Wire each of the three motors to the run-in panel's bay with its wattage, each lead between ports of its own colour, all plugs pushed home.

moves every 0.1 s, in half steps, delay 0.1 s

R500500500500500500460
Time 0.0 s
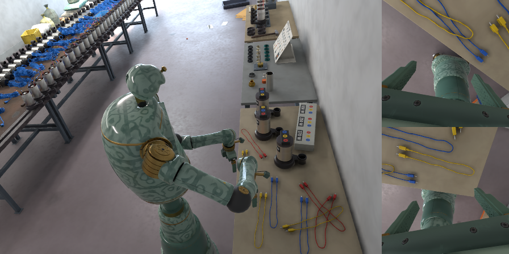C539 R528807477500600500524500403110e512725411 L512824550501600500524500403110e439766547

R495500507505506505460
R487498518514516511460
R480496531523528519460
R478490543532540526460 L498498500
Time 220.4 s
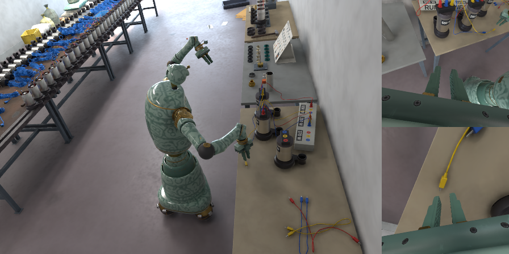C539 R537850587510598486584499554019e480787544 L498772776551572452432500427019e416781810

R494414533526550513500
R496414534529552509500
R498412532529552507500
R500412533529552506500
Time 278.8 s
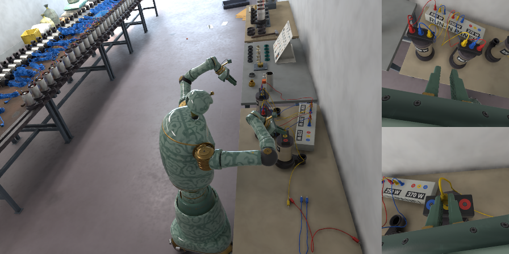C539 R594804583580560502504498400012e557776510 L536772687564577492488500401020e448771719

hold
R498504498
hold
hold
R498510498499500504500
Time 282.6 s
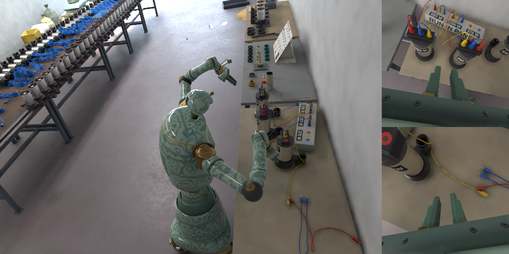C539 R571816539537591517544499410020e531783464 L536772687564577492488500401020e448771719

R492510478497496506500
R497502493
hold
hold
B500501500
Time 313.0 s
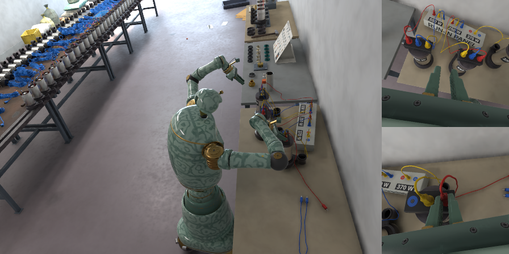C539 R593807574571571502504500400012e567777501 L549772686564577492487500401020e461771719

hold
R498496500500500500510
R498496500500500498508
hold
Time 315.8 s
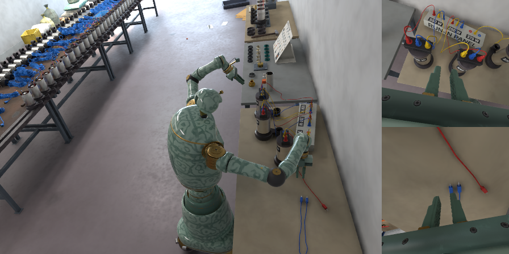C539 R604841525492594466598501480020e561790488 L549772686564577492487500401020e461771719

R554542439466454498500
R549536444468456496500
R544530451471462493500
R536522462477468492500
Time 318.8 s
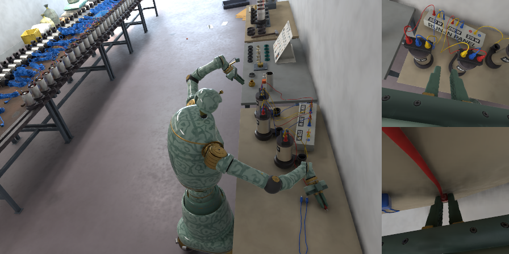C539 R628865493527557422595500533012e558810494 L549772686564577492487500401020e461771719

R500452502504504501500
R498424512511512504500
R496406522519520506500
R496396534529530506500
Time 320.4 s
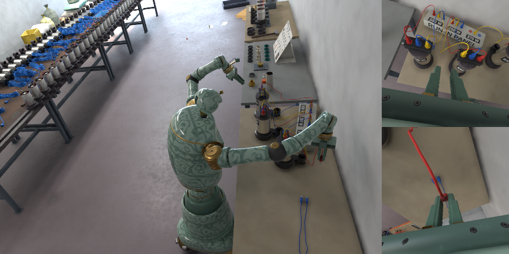C539 R625803522490597479591500459012e566764504 L549772686564577492487500401020e461771719

hold
hold
hold
hold
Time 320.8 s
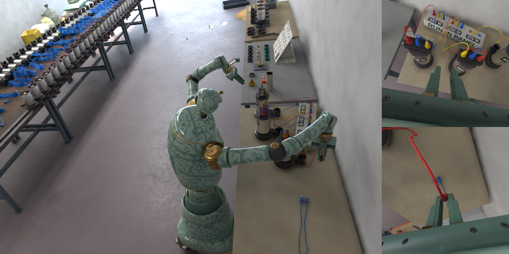C539 R625803522490597479591500459012e566764504 L549772686564577492487500401020e461771719

B500502500
B502509500
B505522500
B508536499
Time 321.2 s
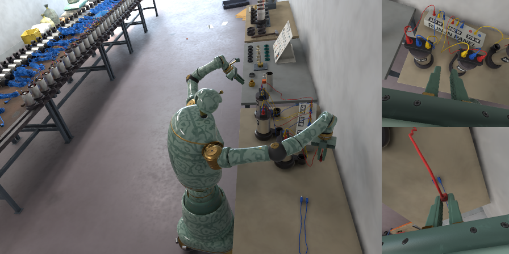C539 R625803523490597479591501459012e566764506 L549772687564577492487500401020e461771721

B510547499
B512554499
B513558500
B513559499
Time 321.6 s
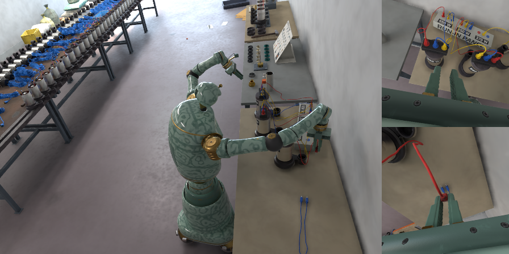C539 R625803542490597479591500458012e566764525 L549772707564577492487500401020e462771740

B512556499
B510549500
B508539500
B506526500
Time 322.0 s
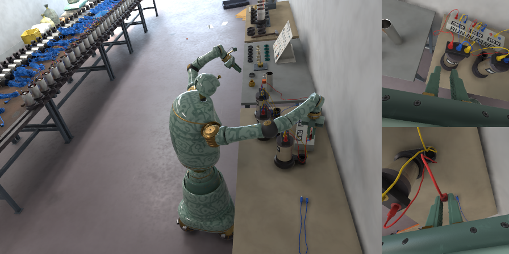C539 R625803567490597479591500458012e565764549 L549772732564577491487500401020e461771764

B503512500
hold
hold
hold
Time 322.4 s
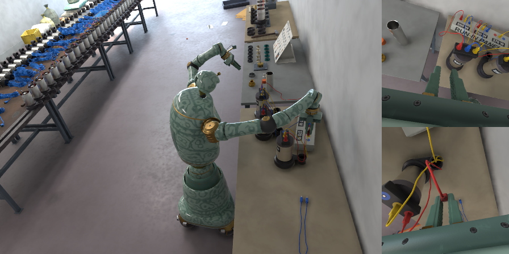C539 R625803574490597479591500458012e565764556 L549772739564577491487500401020e462771771

hold
hold
hold
hold
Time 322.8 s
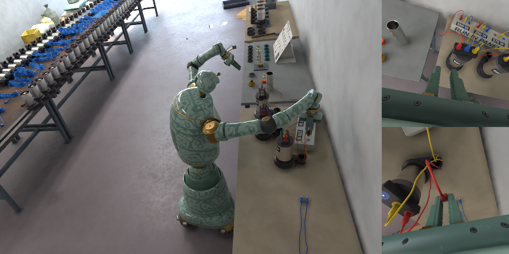C539 R625803574490597479591500458012e565764556 L549772738564577492487500401020e462771771

hold
R501502514505508497500
R504506531509520496500
R509512549514530492500
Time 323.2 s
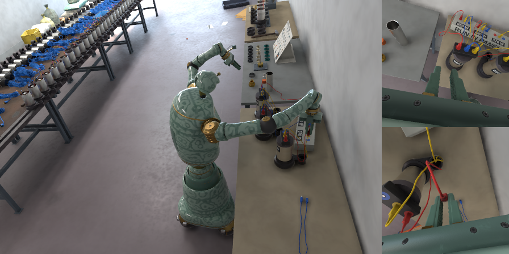C539 R625803575490598481590500456012e565764556 L549772738564577492487500401020e462771771

R513516559519538487500
R517518570521544484500
R519520575522548480500
R520520577519550477500
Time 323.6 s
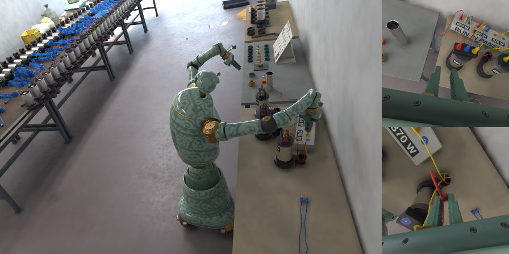C539 R628807587495600495575500433012e566766559 L549772738564577492487500401020e462771771

R523522575519552477500
R523522573517550475500
R524524570513550472500
R524526568509550471500
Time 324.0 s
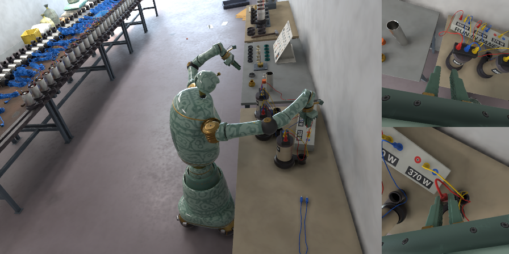C539 R633811603512599506545500411012e567768559 L549772738564577492487500401020e462771771

R524528568507550471500
R524530568506550471500
R524532566504550470500
R523532563500550469500
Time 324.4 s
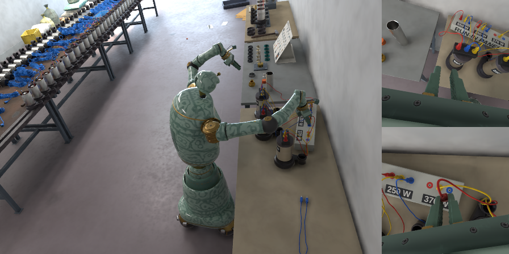C539 R638818618534594502508500400012e568770565 L549772738564577492487500401020e462771771

R522534559498550469500
R521542549495542475500
R521550539493534480500
R521556518496520487500
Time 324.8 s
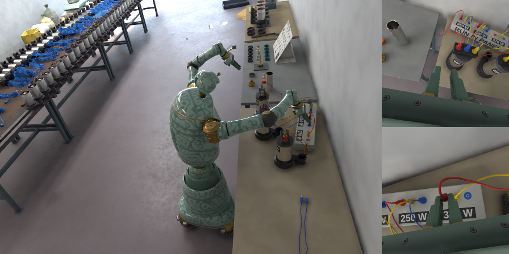C539 R644827631551584484470500404012e569776587 L549772738564577492487500401020e462771771

R518558501
R514554490
R510544492
R507524495
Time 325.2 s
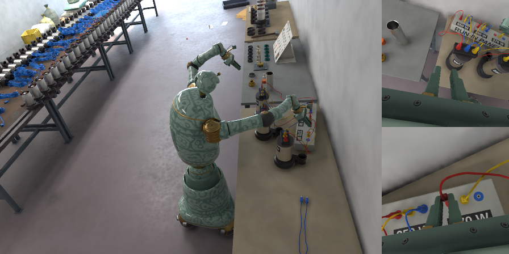C539 R647838632553582480465500406012e568782592 L549772738564577492487500401020e462771771

hold
R498500500
hold
R496500499e502490502
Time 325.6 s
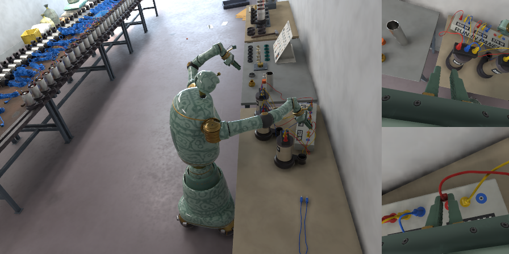C539 R648841632554582480465500406012e568784592 L549772738564577492487500401020e462771771

R487508502e503492496
R479514504
R482518501
R492516499
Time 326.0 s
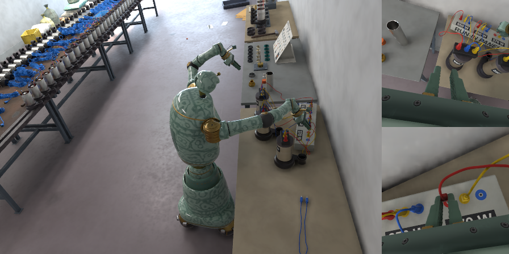C539 R645844633554582480465500406012e568783591 L549772738564577492487500401020e461771771

R498516500
R498512500
R498508500
hold
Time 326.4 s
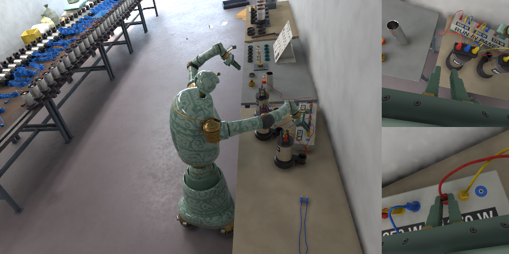C539 R645847633554582480465500406012e568785591 L549772738564577492487500401020e462771771

hold
R498508500
R498516498500500502500
R500520498
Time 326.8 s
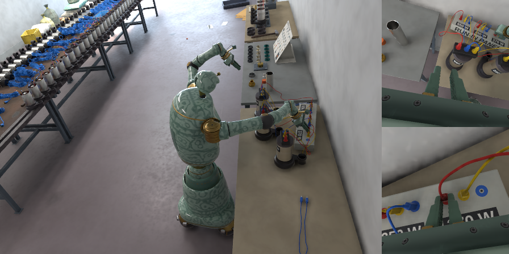C539 R645848633554582480465500406012e568785591 L549772738564577492487500401020e461771771

R500522498501502504500
R503526496
R503526496501500504500
hold
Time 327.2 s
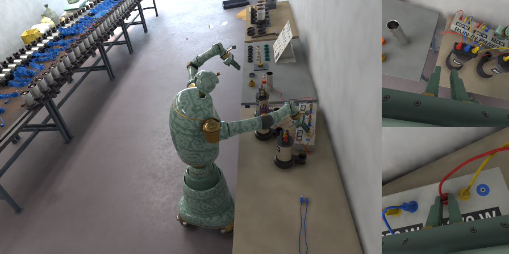C539 R645849633553582480464500407012e568787592 L549772738564577492487500401020e461771771

hold
R500514498
R498506498500500502500
R498502500500500500500
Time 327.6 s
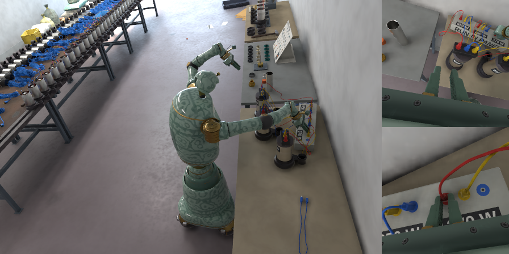C539 R645849633553582480464500407012e568787592 L549772738564577492487500401020e461771771

R498498500
R498496500498500500500
hold
hold
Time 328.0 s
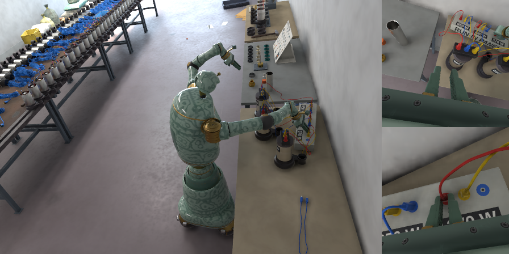C539 R645849633553582479464500407012e568786592 L549772738564577492487500401020e462771771

R498496500500500498510
R498496500500500498508
hold
hold
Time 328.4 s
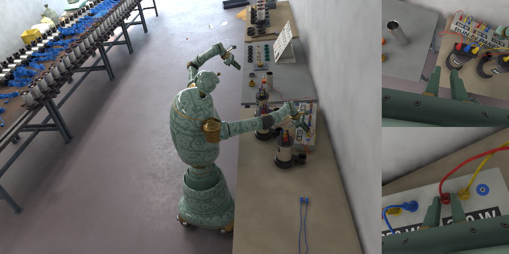C539 R645849633554582480464500407020e568786591 L549772738564577492487500401020e462771771

R496498499
R480490507
R463478511500500502500
R457452504501504504500
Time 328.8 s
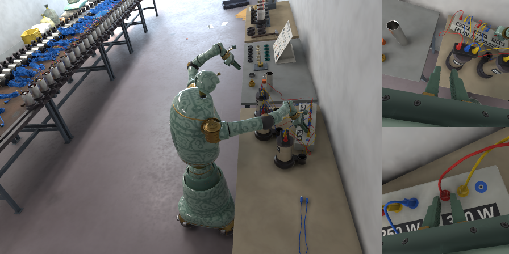C539 R641847634554582480465500406020e568784589 L549772738564577492487500401020e462771771

R459432488504512509500e504446468
R474426452509526518500e503444464
R489432417515538527500
R495444397520544532500
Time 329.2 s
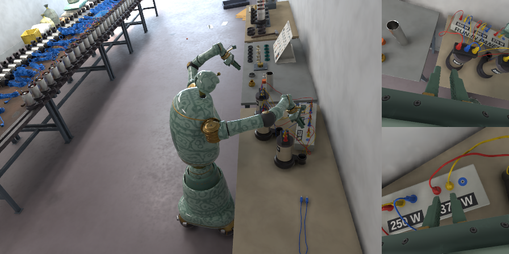C539 R635834627543587477452501412020e569775583 L549772738564577491487500401020e462771771

R491454397522544533500
R487464404521540528500
R488472414520534524500
R488480433517526517500
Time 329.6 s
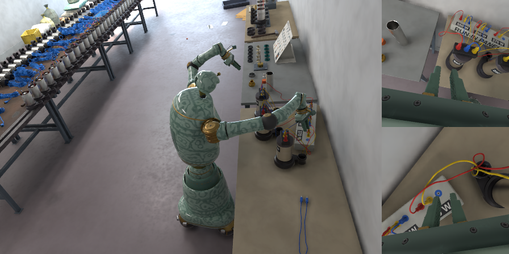C539 R633825607517597483428500430020e569770570 L549772738564577491487500401020e462771771

R492486456512516510500
R494492479507508505500
hold
hold
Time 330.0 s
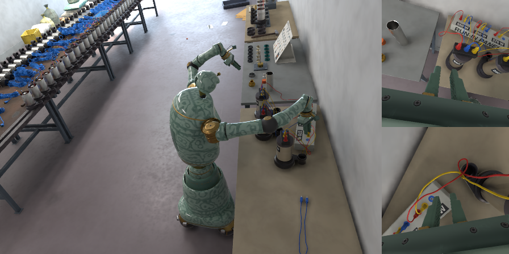C539 R632823598509599489421501438020e568769562 L549772738564577492487500401020e462771771

hold
B499497500
B494490500
B488479500
R497498493 B482469500
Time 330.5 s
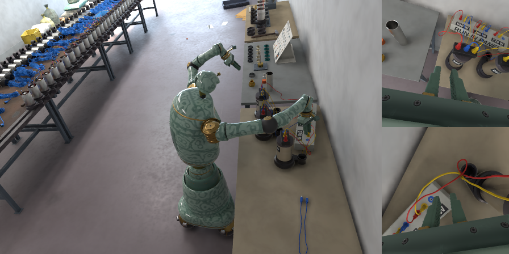C539 R632823597509599489421500438020e567769560 L549773737563577491487500401020e461771769

B478462500
B477460499
B477459499
B480464500
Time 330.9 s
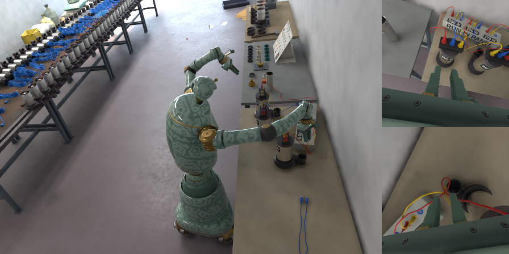C539 R626823579509599489421500438020e562769544 L544772719564577491487500401020e456771753

B483470500
B489480500
B495491500
hold
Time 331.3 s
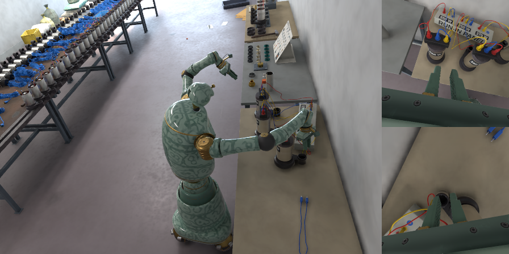C539 R621823564509599490421501438020e557769529 L539772704564577492487500401020e452771738

hold
hold
hold
hold
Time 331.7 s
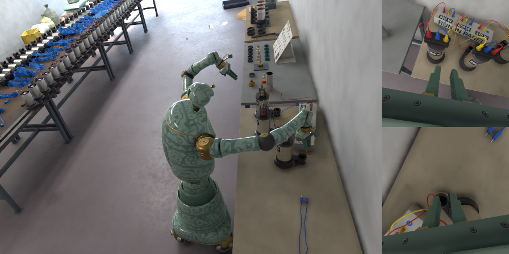C539 R622823565509599489421500438020e557769529 L539772705564577491487500401020e452771738

hold
R491508484506508503500
R481518462511516508500
R471528440518524512500
